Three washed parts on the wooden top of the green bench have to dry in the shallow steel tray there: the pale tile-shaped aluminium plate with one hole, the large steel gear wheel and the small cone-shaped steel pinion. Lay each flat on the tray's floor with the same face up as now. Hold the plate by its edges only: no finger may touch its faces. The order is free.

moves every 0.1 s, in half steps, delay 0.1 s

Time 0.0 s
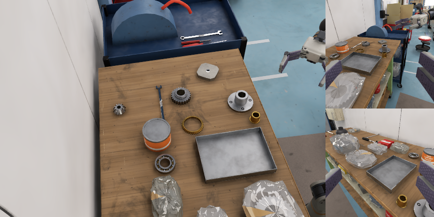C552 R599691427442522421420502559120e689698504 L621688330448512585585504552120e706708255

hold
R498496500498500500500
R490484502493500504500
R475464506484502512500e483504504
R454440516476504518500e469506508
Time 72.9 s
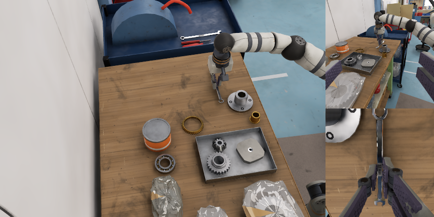C552 R539738466498599511401500487009e605697468 L621688330448512585585504552120e698720253

R500514500
hold
hold
hold
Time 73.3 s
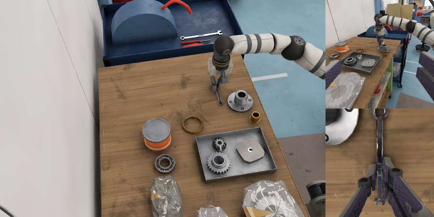C552 R539740466498599511401500487014e605698469 L621688330448512585585504552120e698720253

hold
hold
hold
R502484500494508500500
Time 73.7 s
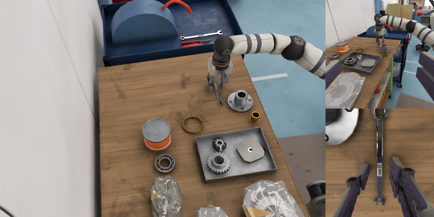C552 R539741466498599511401500487036e605698469 L621688330448512585585504552120e698720253

R502468500487518499496
R501464498477530500500
R503474497471542501493
R503484495466548504500
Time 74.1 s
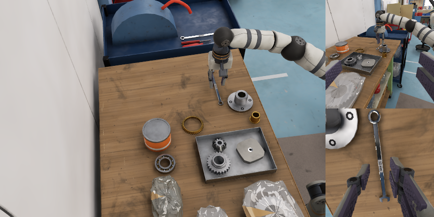C552 R540735465499600499400499503030e605697467 L621688330448512585585504552120e698720253

R503488495465550507497
R501490496464552511500
R501490496466552513497
R503492497467550516500
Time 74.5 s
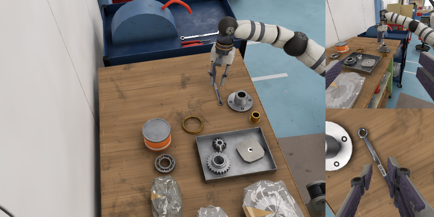C552 R540733464489597477408499539024e609698475 L621688330448512585586504552120e698720253

R501494496467550518497
R501496498468550522500
R501496498471550526497
R501496498474550527500
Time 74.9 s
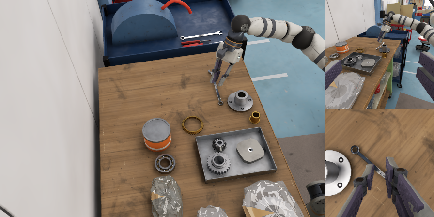C552 R540731464465587465428499569018e621704489 L621688330448512585586504552120e698720253

R502496500477552531497
R500498500479550532500
R502498500482550533497
R501498498485548532500
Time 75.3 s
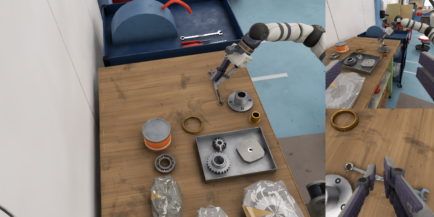C552 R540731464436571471458499591011e636711499 L621688330448512585586504552120e698720253

R501498498489542532500
R501498498492532525500
R502498500494522518500
R500500500498512509500
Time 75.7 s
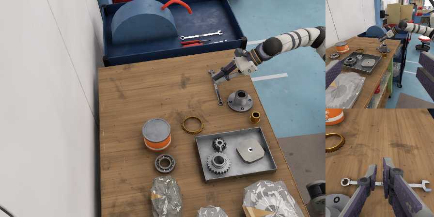C552 R541730463418555487484500599011e644716503 L621688330448512585586504552120e698720253

hold
hold
hold
R500516502
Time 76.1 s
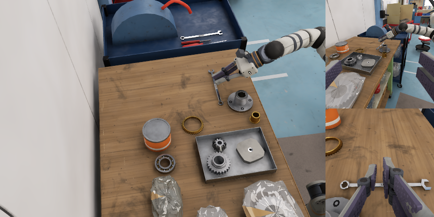C552 R541730463416553490488500599011e645717503 L621688330448512585585504552120e698720253

R499532502
R499538502
R498532500
R500520500
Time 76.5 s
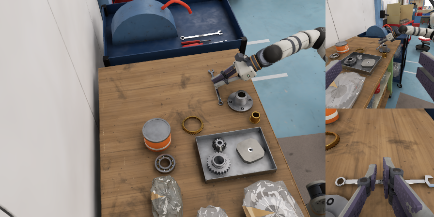C552 R540736464416553490488500599011e646718503 L621688330448512585585504552120e698720253

hold
hold
R498504500
R489504499
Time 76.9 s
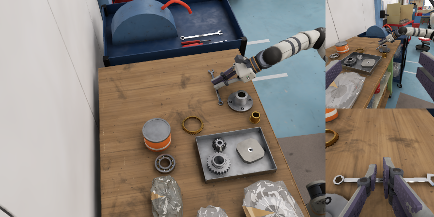C552 R540737464416553490488500599011e646718503 L621688330448512585585504552120e698720253

R479504497
R464504495
R452506491
R444506489
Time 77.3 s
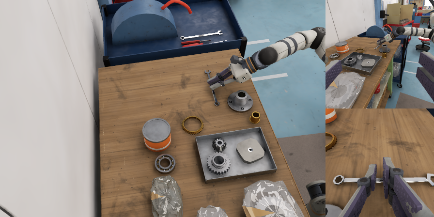C552 R535737463416553490488500599011e642717502 L621688330448512585585504552120e698720253

R440506490
R437506489
R435506489
R435506489
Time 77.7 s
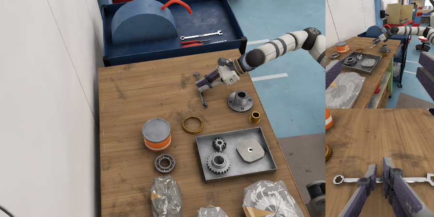C552 R523737460416553490487500599011e632713498 L621688330448512585585504552120e698720253

R435506489
R437506489
R438506491
R435506489
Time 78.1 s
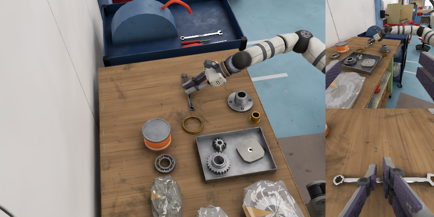C552 R510737458416553490487500599011e622710491 L621688330448512585585504552120e698720253

R437506487
R438506483
R441506478
R443506469
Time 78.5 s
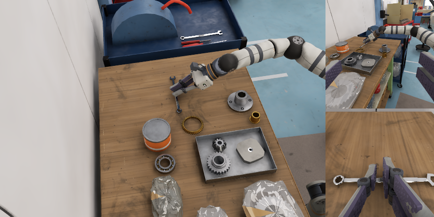C552 R497737455416553489487500599011e611709481 L621688330448512585585504552120e698720253

R448504464
R455506460
R461506458
R471506466
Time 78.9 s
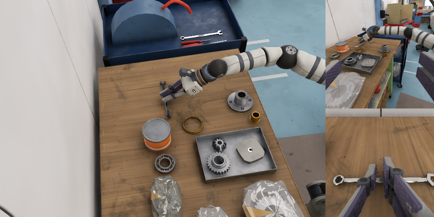C552 R487737448416553490487500599011e603709469 L621688330448512585585504552120e698720253

R479504474
R488504486
hold
hold
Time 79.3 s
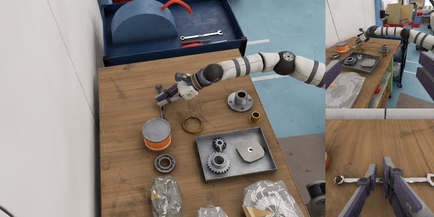C552 R484737444416553490488499599011e599710462 L621688330448512585585504552120e698720253

R500504498
hold
hold
R500486498
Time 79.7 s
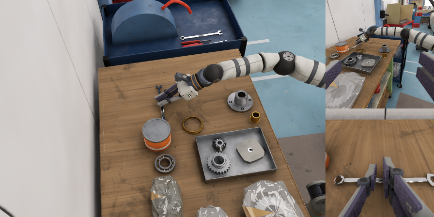C552 R484737444416553490488499599011e599710462 L621688330448512585585504552120e698720253

R502470500500500498512
R519454501499502494500
R540450504500504490535
R560448510502506483500
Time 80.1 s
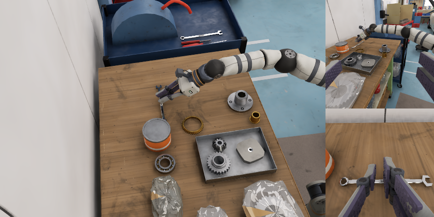C552 R486731444417555491489500599020e599707462 L621688330448512585586504552120e698720253

R578448514502506477539
R586450514501506473500
R588450513501508471533
R585454512500508473500
